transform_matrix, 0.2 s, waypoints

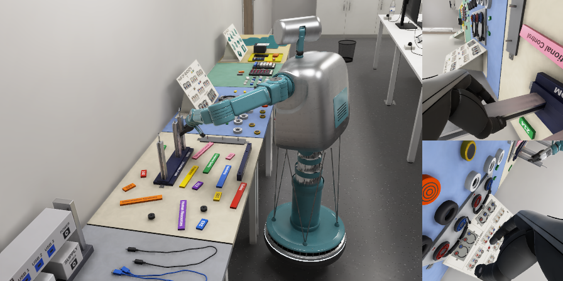R 549 -413 132, 93 -17 -32, 17 98 -1, 27, tips 15 17 124, 15 76 125, 7 44 74. L 560 359 120, 67 25 -70, -33 94 2, 9, tips 15 -30 124, 15 -62 124, 6 -45 62. Base. Camera -657 1661 1005, 55 -69 -47, -80 -59 -6
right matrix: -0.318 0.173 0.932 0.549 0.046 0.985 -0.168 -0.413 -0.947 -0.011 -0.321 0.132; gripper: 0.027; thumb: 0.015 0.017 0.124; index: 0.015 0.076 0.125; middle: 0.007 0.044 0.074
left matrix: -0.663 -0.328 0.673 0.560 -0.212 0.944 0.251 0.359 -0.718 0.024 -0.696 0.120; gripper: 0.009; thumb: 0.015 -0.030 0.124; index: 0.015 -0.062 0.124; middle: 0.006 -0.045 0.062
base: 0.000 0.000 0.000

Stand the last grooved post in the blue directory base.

right matrix: -0.318 0.173 0.932 0.549 0.045 0.985 -0.168 -0.413 -0.947 -0.011 -0.321 0.132; thumb: 0.016 0.018 0.124; index: 0.016 0.076 0.125
left matrix: -0.666 -0.328 0.670 0.559 -0.211 0.944 0.253 0.359 -0.715 0.027 -0.698 0.120; gripper: 0.010; thumb: 0.016 -0.029 0.124; index: 0.015 -0.063 0.124
